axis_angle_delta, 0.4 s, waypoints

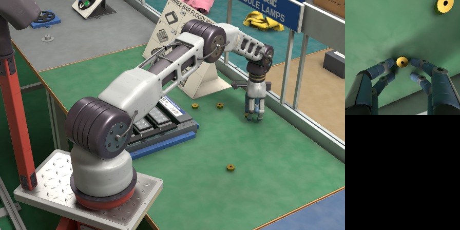R 966 -211 19, 0 0 -100, 91 42 0, 34, tips 19 -25 146, 18 25 146, -18 25 146, -18 -25 146. Base. Camera -666 -590 1128, 76 33 -56, 40 -92 0

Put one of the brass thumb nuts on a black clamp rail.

position: 0.0 0.0 -0.7; gripper: 2.5; thumb: 0.0 0.6 0.0; index: 0.0 -0.6 0.0; middle: 0.0 -0.6 0.0; ring: 0.0 0.6 0.0
